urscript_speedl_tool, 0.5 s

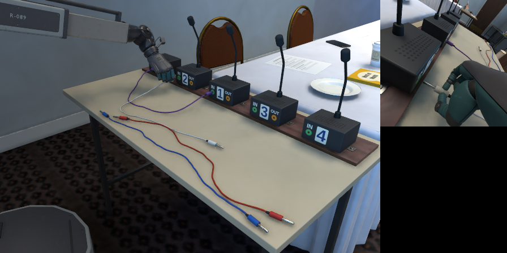R -97 518 1319, 15 98 11, 62 -1 -79, 0, tips 18 37 105, 19 57 104, 7 33 70, -8 29 64, -17 31 56. Base. Camera 549, 0 49 87, 100 1 0

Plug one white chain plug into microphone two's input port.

speedl(in_tool([0.019, -0.001, 0.003, 0.00, -0.01, -0.01]), a=5)
rq_move(255)
set_thumb([0.000, 0.000, 0.000])
set_index([0.000, 0.000, 0.000])
set_middle([0.000, 0.000, 0.000])
set_ring([0.000, 0.000, 0.000])
set_little([0.000, 0.000, 0.000])
set_base([0.000, 0.000, 0.000])
